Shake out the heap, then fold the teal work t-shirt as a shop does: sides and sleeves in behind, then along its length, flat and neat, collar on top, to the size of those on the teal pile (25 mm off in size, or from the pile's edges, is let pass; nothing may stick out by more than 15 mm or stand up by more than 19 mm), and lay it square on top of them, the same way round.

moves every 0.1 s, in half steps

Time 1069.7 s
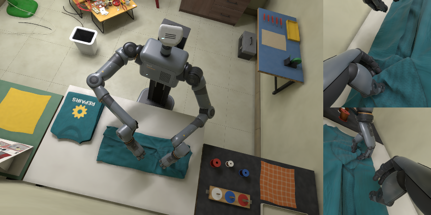C567 R504804293507599492567489427026t517525623i525568625m506568624r486568621e434748387 L550824283505600504579493560023t517473624i525433625m506433624r486433621e622787363

Lt500496500i499505500m500505500r500505500
L501500502t500495500i499506500m500505500r500505500
Lt500495500i499506500m500505500r500505500
Lt500495500i499506500m500505500r500505500
Lt500494500i499506500m500505500r500505500
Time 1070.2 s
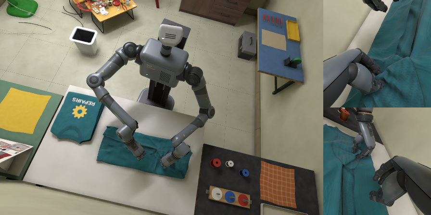C567 R504804293507599492567489427026t517525623i525568625m506568624r486568621e434748387 L550824283505600504579493560009t517466624i525441625m506440625r486440621e622787363

L501498502t500494500i499506500m500505500r500505500
Lt500494500i499507500m500505500r500505500
Lt500493499i499507499m500506500r500505500
Lt500492499i499507498m500506499r500505500
Lt500496499m500507499r500505500
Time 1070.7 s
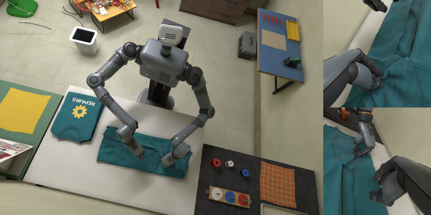C567 R504804293507599492567489427026t517525623i525568625m506568624r486568621e434748387 L550823283505600504579493560000t516463625i524447626m506446626r487448621e622787364

Lt500493498i500504499m500503499r500505500
Lt502478492i499513495m500507496
Lt505463483i498522491m500510494
Lt507453474i498528486m500514492
hold
hold
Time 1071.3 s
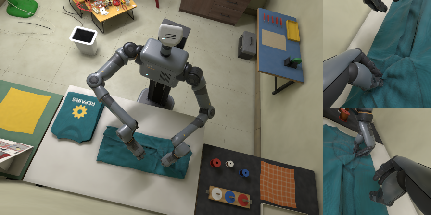C567 R504804293507599492567489427026t517525623i525568625m506568624r486568621e434748387 L550823283505600504579493560000t516462625i524448625m506446626r487452621e622787363

L501494502497500502500
L504486502496500505500m500515492
L507480505493500508500
L507476508491500512500
L508474509487500514500
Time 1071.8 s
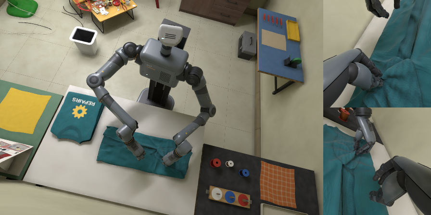C567 R504804293507599492567489427026t517525623i525568625m506568624r486568621e434748387 L551820284499600499579501561000t516462625i524448626m506446626r487452621e625788367

L509474508487500517500
L512476509484500521500
L513478511483500523500
L511482512483500523500
L510484510482500522500
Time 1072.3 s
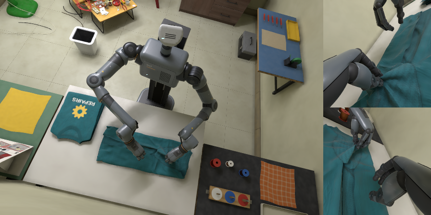C567 R504804293507599492567489427026t517525623i525568625m506568624r486568621e434748387 L553813286480597484577526559000t516462625i524448626m506446626r487452621e631791379

L508486509482500524500
L508488509482500524500
L508490509483500523500
L507492508482500522500
L505496504487500517500
